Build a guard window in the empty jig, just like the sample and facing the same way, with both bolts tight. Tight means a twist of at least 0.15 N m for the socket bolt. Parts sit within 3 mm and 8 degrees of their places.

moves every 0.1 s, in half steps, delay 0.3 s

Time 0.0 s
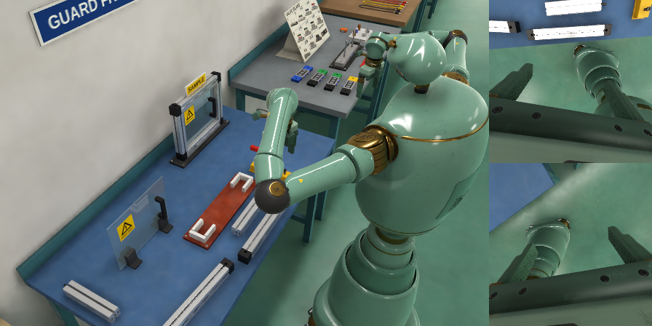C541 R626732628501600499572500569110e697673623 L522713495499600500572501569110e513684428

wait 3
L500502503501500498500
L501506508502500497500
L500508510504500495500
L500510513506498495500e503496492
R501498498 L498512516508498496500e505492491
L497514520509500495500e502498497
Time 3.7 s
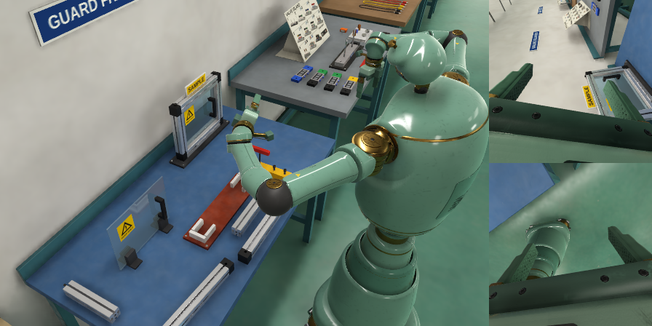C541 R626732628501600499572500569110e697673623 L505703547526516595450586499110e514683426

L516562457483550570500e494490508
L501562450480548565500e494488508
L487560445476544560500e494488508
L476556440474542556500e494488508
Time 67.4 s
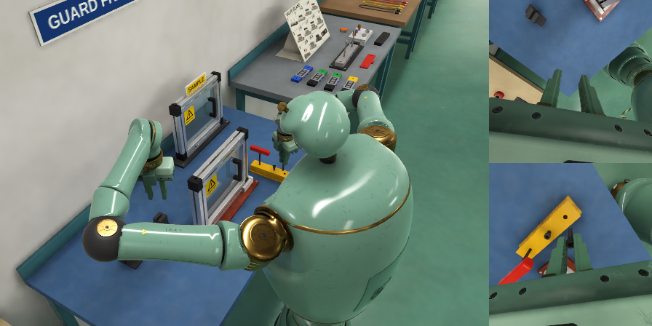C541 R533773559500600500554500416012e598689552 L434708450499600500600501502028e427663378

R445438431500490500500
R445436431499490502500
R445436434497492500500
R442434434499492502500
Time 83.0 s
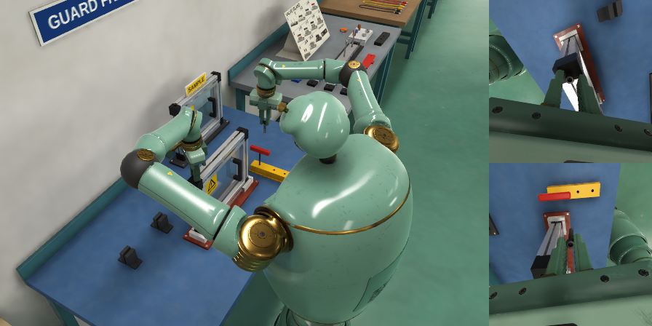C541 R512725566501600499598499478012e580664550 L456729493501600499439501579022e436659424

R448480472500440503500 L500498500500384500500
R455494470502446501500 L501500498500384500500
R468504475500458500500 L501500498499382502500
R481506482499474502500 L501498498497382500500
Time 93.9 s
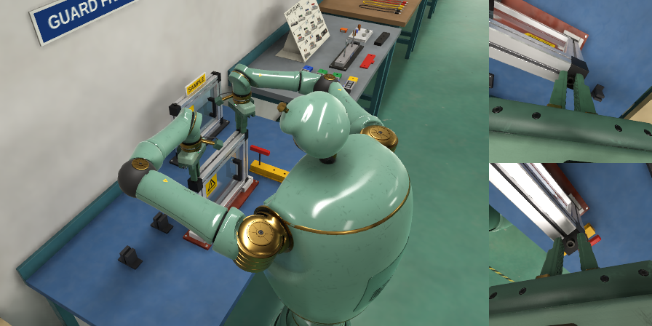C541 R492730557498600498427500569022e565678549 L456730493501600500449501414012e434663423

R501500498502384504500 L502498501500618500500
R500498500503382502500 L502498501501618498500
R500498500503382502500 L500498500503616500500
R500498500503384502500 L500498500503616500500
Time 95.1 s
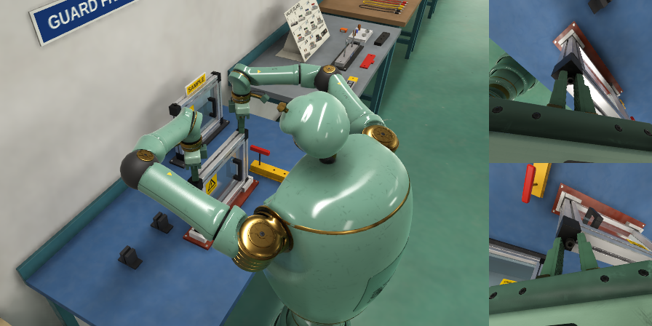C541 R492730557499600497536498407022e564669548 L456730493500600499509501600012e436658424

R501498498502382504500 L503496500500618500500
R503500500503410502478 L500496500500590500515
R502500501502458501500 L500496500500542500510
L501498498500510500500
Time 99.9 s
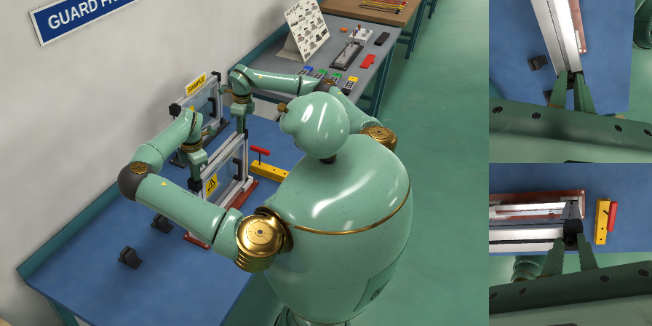C541 R492730557499600499518502598022e564682549 L456729493500600501544501410012e433666423

R501498498503384502500 L500498500502616501500
R500498500503382502500 L500498500502618501500
R500500500503382502500 L502498501501618498500
R500498497502384504500 L500498500501616498500
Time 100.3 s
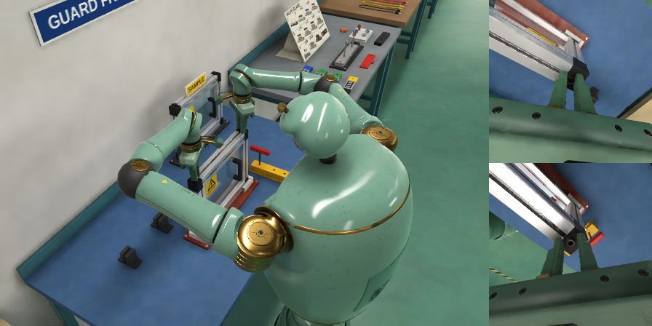C541 R492730557498600498436500577022e565679549 L456730493501600501460501409012e434664423

R501498498502382504500 L503498500503618500500
R502498501503384502500 L503498500503618500500
R500498500503384502500 L500498500501618498500
R500498497503384502500 L500498500501616498500
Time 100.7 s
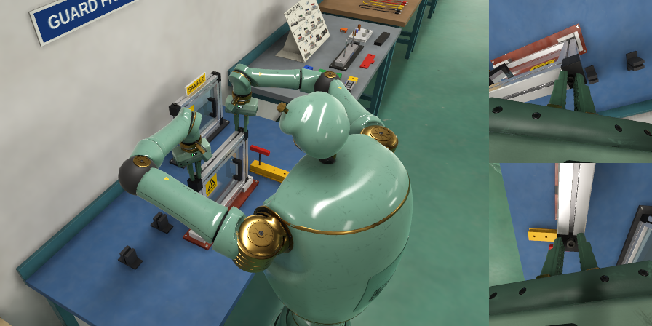C541 R492730557498600498400498497022e565675549 L456730493501600500403501475012e434662423

R501500498503382502500 L502496501503616500500
R503500500503382502500 L503496500502616501500
R502498501502382504500 L501496498502618501500
R501498498500384503500 L500496500501618498500
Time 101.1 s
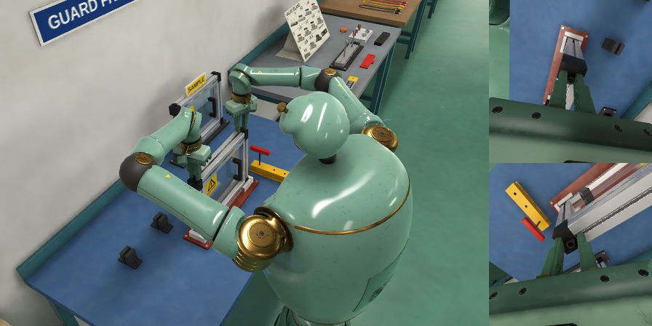C541 R492730557498600497440497420022e565672548 L456730493501600499420501560012e435660424

R501498498503384502500 L500496500500616500500
R500498500503382502500 L500496500502618501500
R501500498503384502500 L503496500500618500500
R501498498503384502500 L501496498500616500500
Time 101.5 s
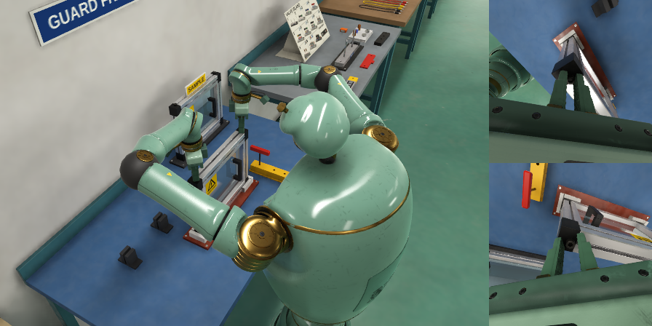C541 R492730557499600497525497403022e564670548 L456730493500600499498501600012e436658424

R503498500503384502500 L500496500501616498500
R501498498502410501478 L500496500500590500514
R500498500500458500500 L500496500502542501510
hold
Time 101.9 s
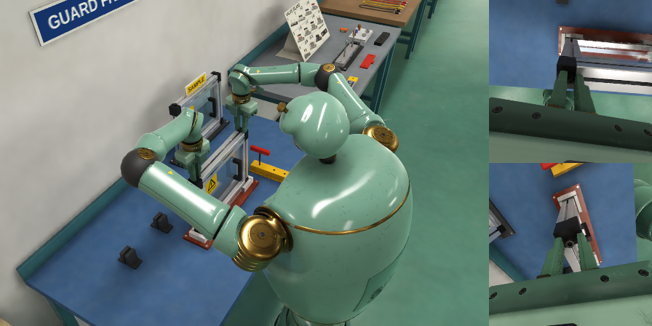C541 R492730557499600498591500459022e564667547 L456730493499600500577501564012e436657424

hold
R501498498500528500500 L501500498500472500500e503494502
R501498498498574499500 L501500498498424499500
R501498498498606499500 L501500498498394499500
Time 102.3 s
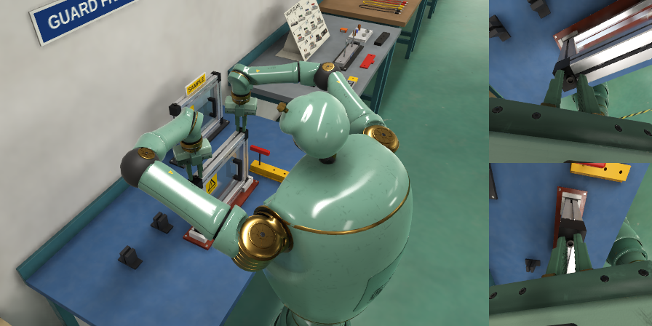C541 R492730557500600498599500488012e563667547 L456729493499600500592501538022e436657424

R501498498497616498500 L502500497499384502500
R501498498497616498500 L501498498499384502500
R501498498497618498500 L503498500500382500500
R501498498497618498500e502516504 L501498498500382500500
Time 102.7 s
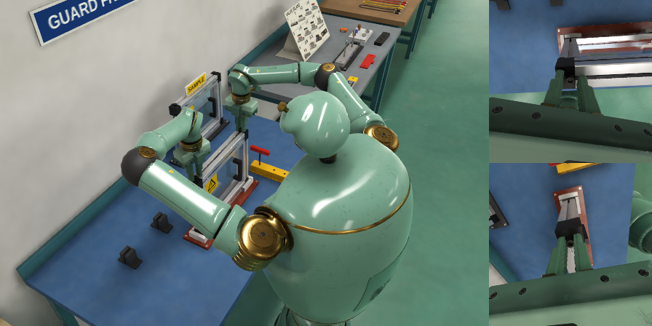C541 R492730557499600498575499434012e564668547 L456730493500600499555501584022e437657424

R501498498497616498500 L501500498500384500500
R501498498497616498500 L501500498500384500500
R501498498497618498500 L501498498500382500500
R501498498497616498500 L501498498500384500500
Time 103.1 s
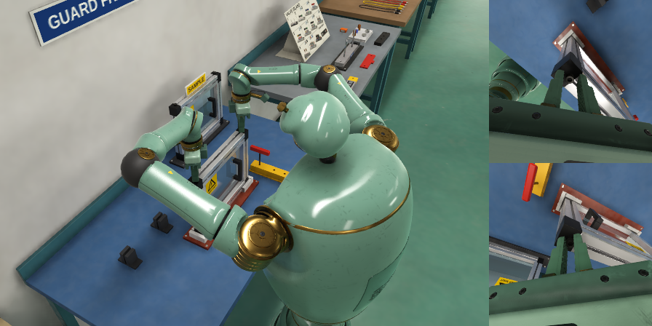C541 R492730557499600497496497400012e564671548 L456729493500600499469501595022e436658424

R501498498497616498500 L501500498500382500500
R501498498497616498500 L501500498500384500500
R501498498497618498500 L501500498498382499500
R501498498497618498500 L500498500497382500500
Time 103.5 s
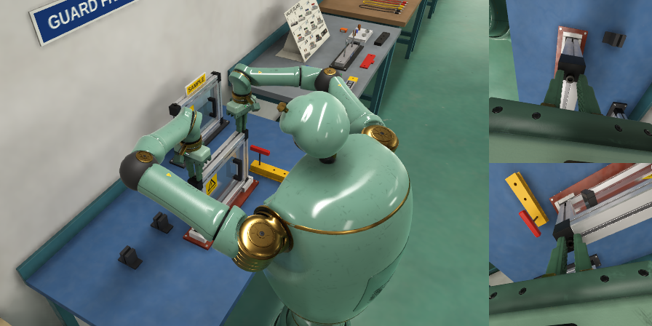C541 R492730557498600497419497441012e565674549 L456729493501600500406501535022e435660424

R501498498498618496500 L500498500499384502500
R501498498498618496500 L503500500500382500500
R501498498497618498500 L501500498500382500500
R501498498497616498500 L501498498499384502500
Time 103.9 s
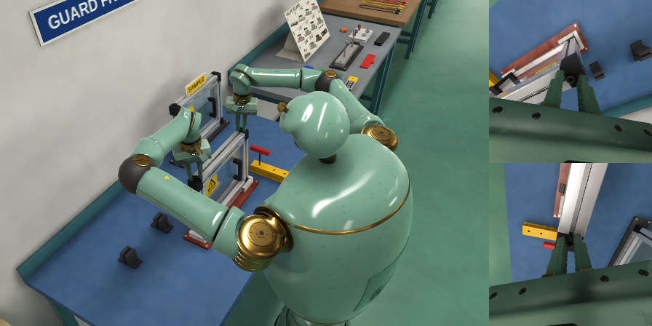C541 R492730557497600498404498527012e565677549 L456729493501600500414501448022e434662423

R501498498497616498500 L501498498499382502500
R501498498497618498500e496524499 L501500498500382500500
R501498498497618498500 L500500497498384499500
R501498498497590498500 L500498500498408499500
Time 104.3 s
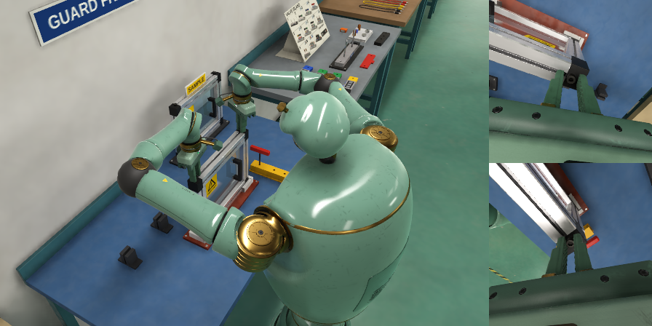C541 R492730557498600499461500592012e565680549 L456729493500600501487501401022e433664423

R503498500498542499500 L500498500500456500500
hold
hold
R501498498
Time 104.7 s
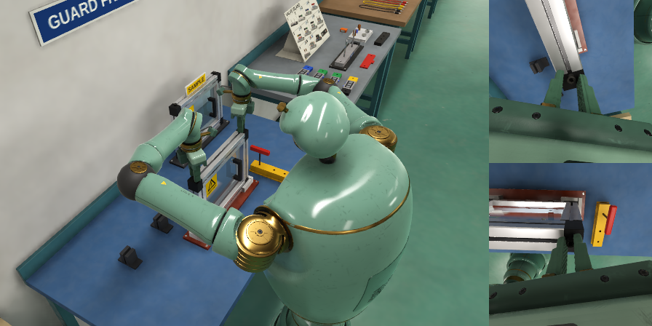C541 R492730557499600499533501595012e564683549 L456729493500600501558501418022e433666423

R501498498500500500514 L501500498500500500478
R501498498500500500510
hold
hold
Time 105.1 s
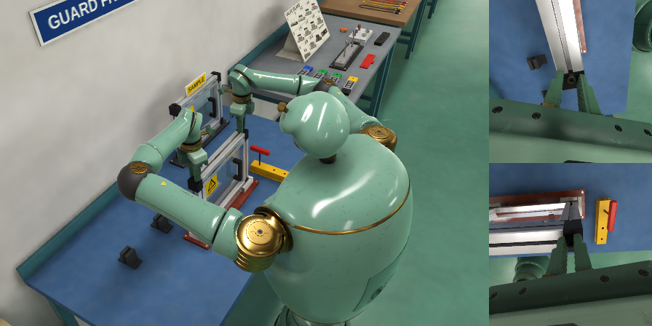C541 R492730557499600499534501594017e564683549 L456729493500600501559501419017e433666423

R500500500500474500500 L500498500500528500500
R500500500500426503500 L502498501500576500500
R501498498502394504500 L503498500500606500500
R501498498503384502500 L501498498502616501500
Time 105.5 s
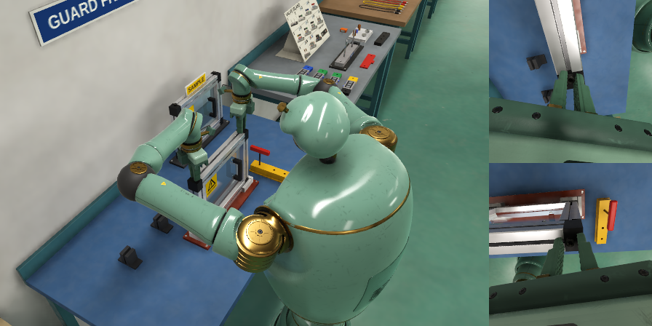C541 R492730557499600499526501596022e564683549 L456729493500600501551501414012e433666423

R501498498503384502500 L500498500503616500500
R500498500503382502500 L500498500501618498500
R500498500503382502500 L503498500503616500500
R501500498503382502500 L503498500503618500500
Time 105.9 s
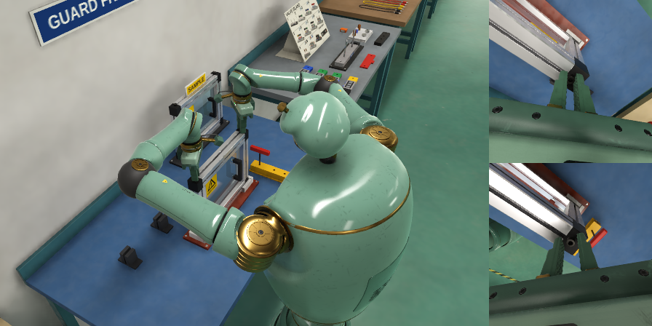C541 R492730557498600499445500583022e565679549 L456730493501600501469501405012e433664423

R501498498503384502500 L500498500502618501500
R500498500502384501500 L500498500503616500500
R500498500502382504500 L501498498501616498500
R501500498502384504500 L501498498500616500500
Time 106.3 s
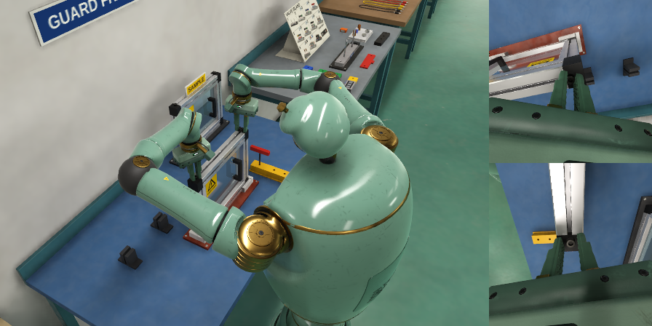C541 R492730557498600498400498509022e565676549 L456730493501600500406501465012e434662423

R501498498503382502500 L502498501500618500500
R501498498503384502500 L500496500501616498500
R501498498503382502500 L500496500501618498500
R500498500503382502500 L501496498503618500500
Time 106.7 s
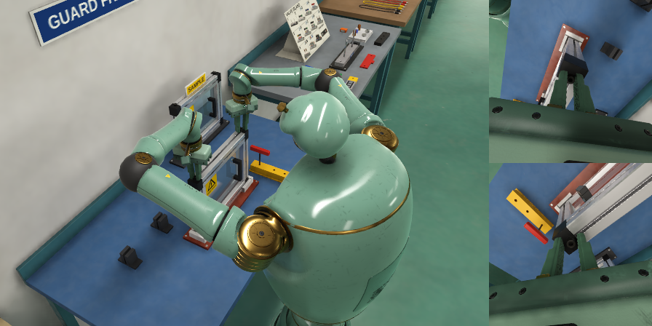C541 R492730557498600497431497428022e565673548 L456730493501600499414501551012e435660424

R501498498502384504500 L501496498503616500500
R501498498502382504500 L500496500500616500500
R503498500503382502500 L500496500500618500500
R503500500502384501500 L500496500502618501500
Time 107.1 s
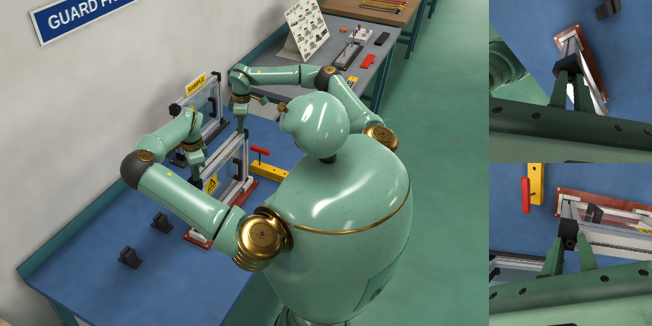C541 R492730557499600497513497401022e564670548 L456730492500600499486501599012e436659424

R500500500503382502500 L501496498502618501500
R498498499503384502500 L503496500500616500500
R501498498502410501478 L502496501500592500500
R501498498500456500500 L500496500500544500500
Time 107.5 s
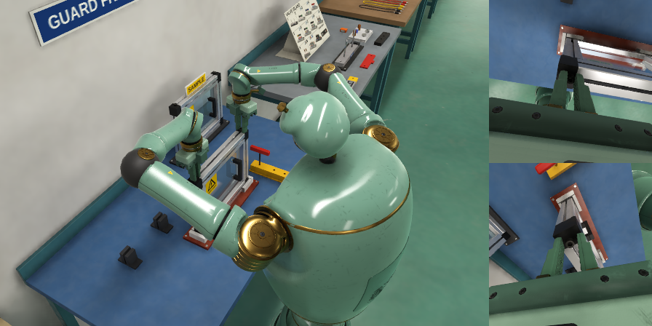C541 R492730557499600497586499449022e564668547 L456730493499600500569501573012e436657424

hold
hold
R503498500500528500500
R503498500498576499500
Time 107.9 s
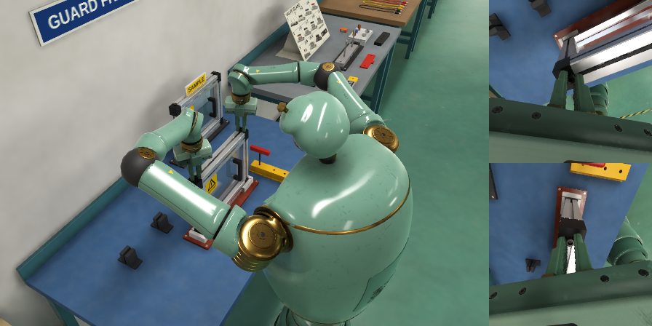C541 R492730557500600497599500488012e563667547 L456730493499600500592501539012e436657424

R503498500497606498500
R501498498497614498500
R501498498498616496500
R501498498498618496500
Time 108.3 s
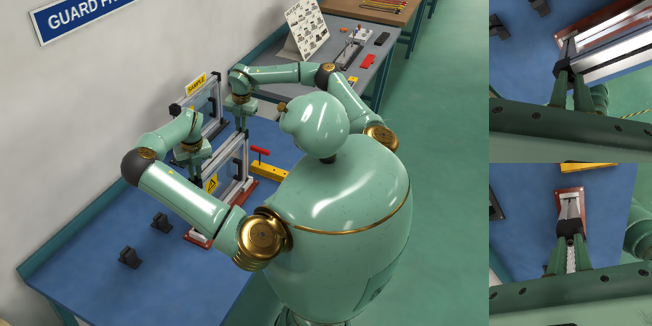C541 R492730557499600497582499443012e564668547 L456730493499600500592501539012e436657424

R501498498497616498500
R504498498497618498500
R502498497497616498500e505516504
R501498498497616498500
